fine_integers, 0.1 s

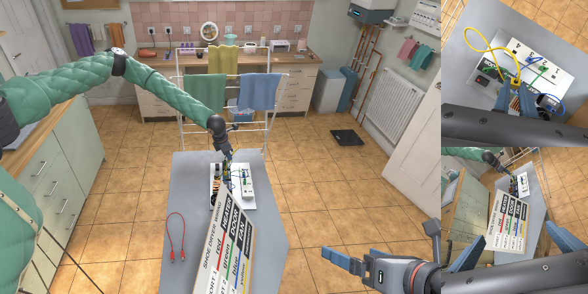R 888 -224 1358, -18 75 -64, 95 -5 -31, 110. L 807 486 1016, 31 6 -95, 16 -99 -1, 16. Base. Camera 582 -429 1837, 15 76 -63, 98 -19 1
88816,-22436,135806,-17833,-14770,-4809,11000,80679,48620,101614,-30578,-2500,-5005,1575,0,0,0

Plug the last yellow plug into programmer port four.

88833,-22434,135906,-17831,-14774,-4821,11000,83766,49735,101406,-30223,-233,-8268,0,6,-1,-4
